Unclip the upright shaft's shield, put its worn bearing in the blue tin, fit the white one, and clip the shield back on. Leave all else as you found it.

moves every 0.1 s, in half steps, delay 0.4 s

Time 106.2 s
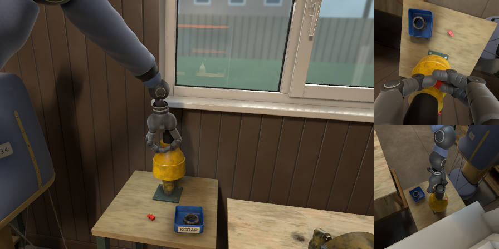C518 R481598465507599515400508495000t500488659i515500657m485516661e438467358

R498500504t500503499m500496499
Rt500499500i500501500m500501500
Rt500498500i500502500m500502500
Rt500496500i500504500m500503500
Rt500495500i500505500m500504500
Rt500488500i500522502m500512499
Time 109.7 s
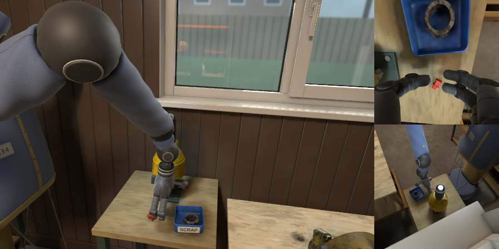C518 R481649434492599507483505402025t500475659i515523660m485523660e457498345

hold
hold
hold
hold
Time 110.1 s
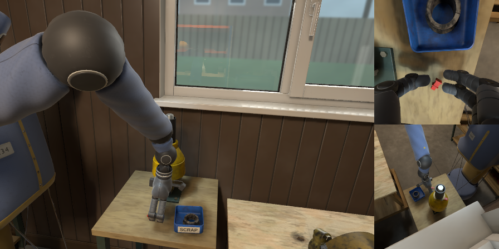C518 R480651434492599506486505401025t500475659i515523660m485523660e458500345

R498498499
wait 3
R481508505t500500499
R465518507t500502498i500497499m500498499
R470522505t500502500i500497500m500497500
R481522503t500502499i500498499m500498499
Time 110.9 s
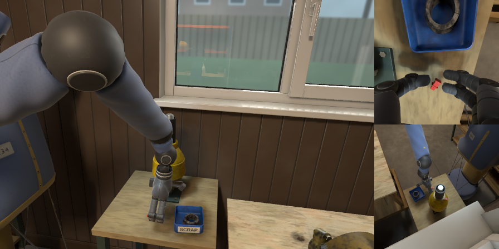C518 R480651434492599506485505401025t500475659i515523660m485523660e458500345

R490520503t500506498i500495498m500495498
R497516503t500504501i500496501m500496501
R497510501
R497504501t500502501i500497501m500497501
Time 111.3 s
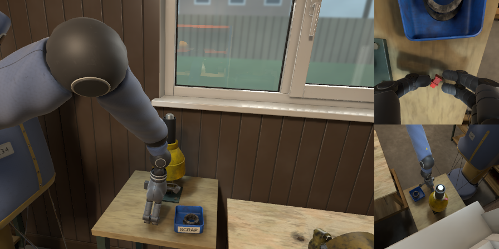C518 R474655435492599506485505401021t500477658i515520660m485521660e459503345

Rt500503500i500497501m500495500
Rt500504500i500497502m500495500
Rt500504500i500497502m500495500
Rt500499500i500497502m500501500
